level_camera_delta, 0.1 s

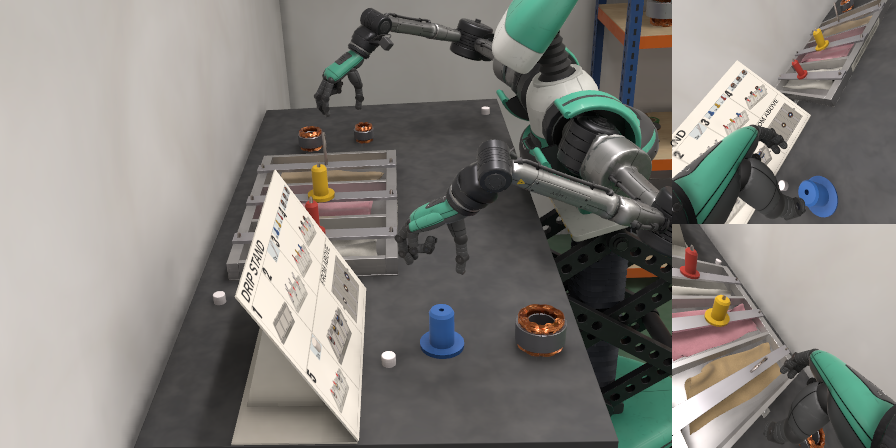R -34 671 1903, -2 100 1, -93 -2 -36, 71, tips 15 4 124, 24 89 125, 6 90 126, -10 40 66, -22 39 60. L 116 686 1159, -1 100 -1, 85 0 -53, 73, tips 15 -3 124, 24 -91 125, 7 -91 125, -10 -40 66, -21 -39 59. Base. Camera 845, -3 46 89, 100 7 0

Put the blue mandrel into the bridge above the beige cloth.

R511505543500500500501t500499500i500502500m500501500r500500500l500500500 L501506496500501500498t500499500i500501500m500501500r500500500l500500501
